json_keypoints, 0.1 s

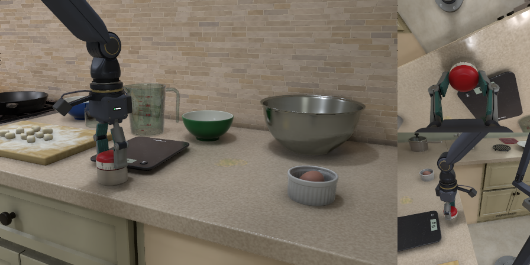R 495 -186 51, 1 0 -100, 60 80 0, 61. Camera -217 -515 305, 95 19 -25, 20 -98 0
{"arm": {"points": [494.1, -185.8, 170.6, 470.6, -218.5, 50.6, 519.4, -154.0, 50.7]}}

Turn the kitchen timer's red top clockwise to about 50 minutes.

{"arm": {"points": [492.8, -185.6, 163.6, 461.5, -200.1, 43.6, 524.2, -171.0, 43.7]}}
